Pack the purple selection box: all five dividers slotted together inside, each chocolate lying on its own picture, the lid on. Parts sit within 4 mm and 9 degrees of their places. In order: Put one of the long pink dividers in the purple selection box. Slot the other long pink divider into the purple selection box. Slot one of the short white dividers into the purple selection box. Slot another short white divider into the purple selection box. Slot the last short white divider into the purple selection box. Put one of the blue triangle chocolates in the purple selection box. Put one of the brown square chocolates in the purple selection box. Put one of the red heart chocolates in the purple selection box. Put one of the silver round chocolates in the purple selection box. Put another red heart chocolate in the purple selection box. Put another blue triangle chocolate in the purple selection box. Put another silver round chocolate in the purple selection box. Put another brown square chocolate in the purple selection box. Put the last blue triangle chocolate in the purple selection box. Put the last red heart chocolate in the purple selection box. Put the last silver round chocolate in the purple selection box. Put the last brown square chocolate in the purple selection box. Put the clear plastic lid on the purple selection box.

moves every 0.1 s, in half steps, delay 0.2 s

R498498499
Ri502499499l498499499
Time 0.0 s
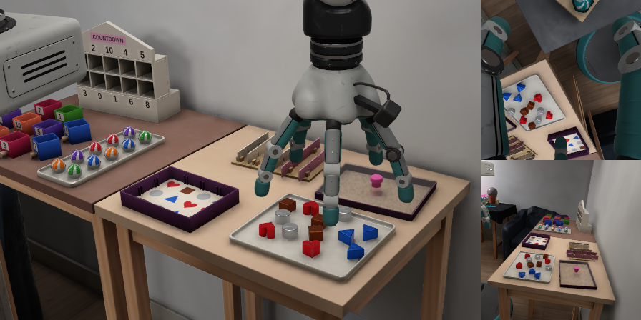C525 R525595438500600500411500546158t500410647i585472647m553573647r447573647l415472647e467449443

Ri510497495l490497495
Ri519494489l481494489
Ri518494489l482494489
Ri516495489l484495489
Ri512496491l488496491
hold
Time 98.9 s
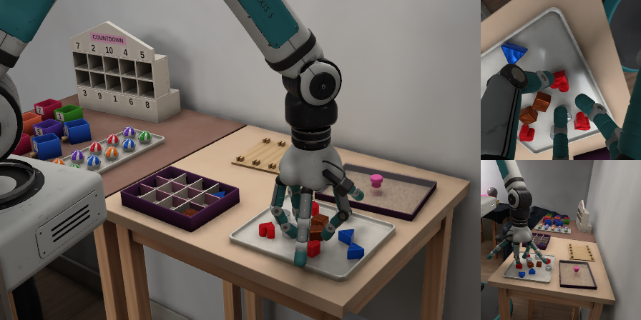C525 R523641486500600500414500551037t500474647i613464629m515521647r484521646l387464629e462500465

R499524497500504500500
R499524497500504500500
R498518499t500503500m498498500r501499500
R498510499t500506500m497495500r503496500
R498504499m497495500
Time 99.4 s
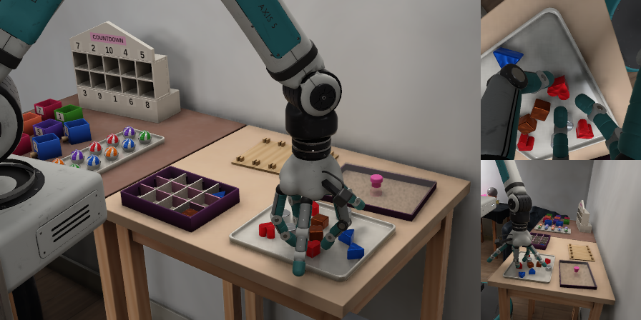C525 R523646486500600500415500553037t500474647i613464629m515521647r484521646l387464629e464502465

Rt500506500m496495500r503496500
Rt500506500m496495500r503496500
Rt500506499m496495499r503496500
Rt500502499r503496500
R499500497t500504498i499500501m497497498r502498498l501500501
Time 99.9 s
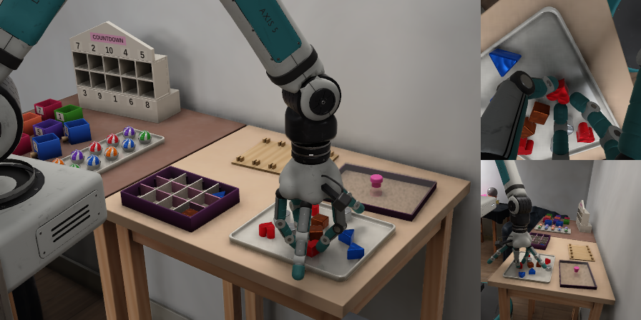C525 R523647486500600500415500553022t500482647i613464629m511515648r488516647l387464629e465503466

Ri495501504l503501503
Ri494502505l504501504
Rt500504498i494502505m498497498l504501504
R498498499i495502504r502498499
R498494499i495501504l503501502
R498486499
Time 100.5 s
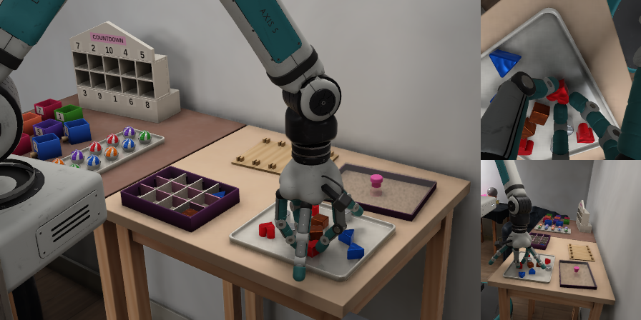C525 R523647486500600500415500553021t500483647i607465634m510514647r488516646l391465633e465503466

R498474499
R494464504500504500500i498501501
R469464526500518500500
R442472549500530500500
R425482563500532500500
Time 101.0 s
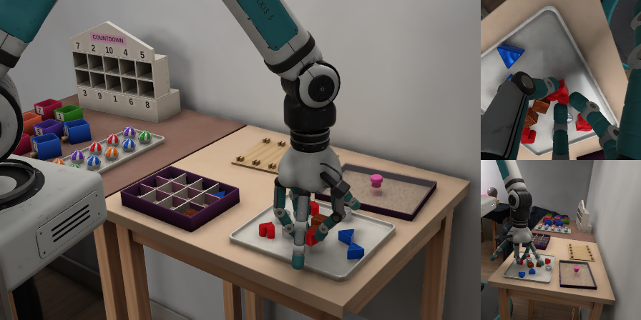C525 R522641487500600500417500556021t500483647i602467638m511514647r488516647l398467638e462500465

R418488569500532500500
R414492572500532500500
R414496572502532501500
R417498571502530501500
R420498570501530503500
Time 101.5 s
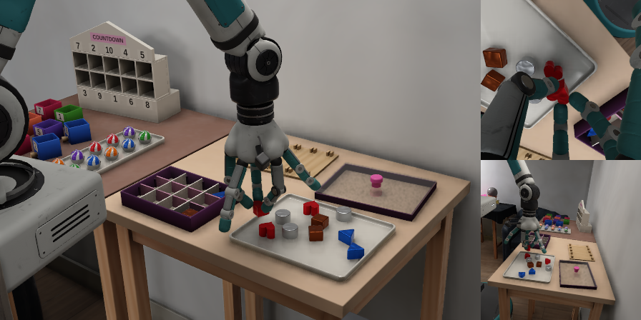C525 R500637506501600499438501578021t500483647i601467638m511514647r488516647l398467638e449494471

R427500562501530503500
R438504552502528501500
R456508536502522501500
R473514521502518501500
R490518509
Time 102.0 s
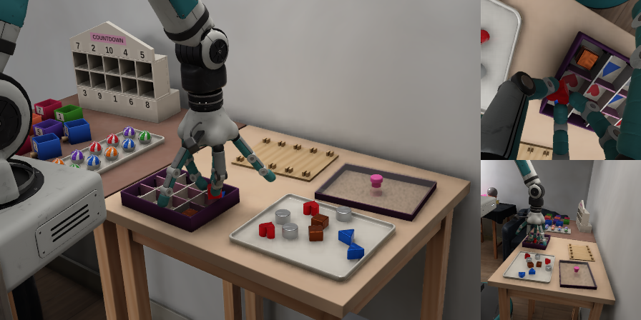C525 R481638523501600500462501592021t500483647i601467638m511514647r488516647l398467638e441493478

R497518501
R501514498
R501508498
hold
hold
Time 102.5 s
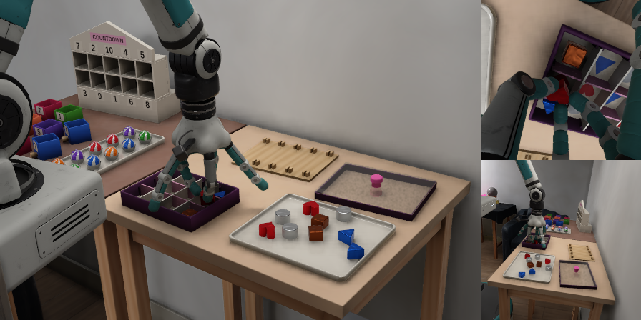C525 R479643525500600500467500595021t500483647i601467638m511514647r488516647l398467638e442495482

Rm497497498r503497498
hold
hold
hold
hold
R502500496
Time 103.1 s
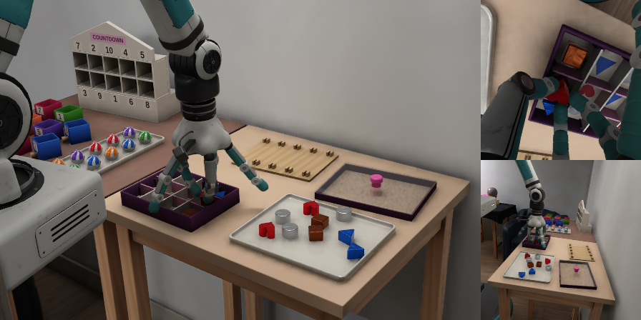C525 R479643525500600500467500594021t500483647i601467638m510514647r488516646l398467638e442495482

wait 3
Rt500502499m498499499r501499499l498499498
Rt500501500m500499500r500499500l499500500
Rt500499500m500501500r500501500
Rm501501500r500501500
Rt500499500r499501500
